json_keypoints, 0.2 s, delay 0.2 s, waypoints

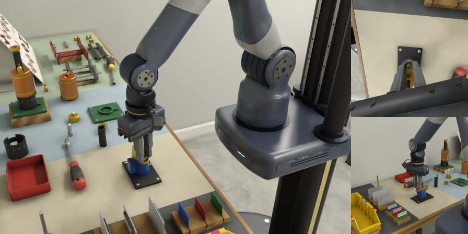R 430 32 946, -1 0 -100, 93 37 -1, 16. Base. Camera 667 758 1519, -35 -78 -52, -91 40 0
{"arm": {"points": [431.7, 31.7, 1066.0, 413.7, 25.3, 946.1, 447.3, 38.5, 945.8]}, "base": [0.0, 0.0, 0.000]}

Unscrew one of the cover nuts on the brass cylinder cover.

{"arm": {"points": [430.6, 32.1, 1065.0, 412.3, 33.6, 945.1, 448.3, 30.5, 945.0]}, "base": [-0.5, 0.0, 0.000]}
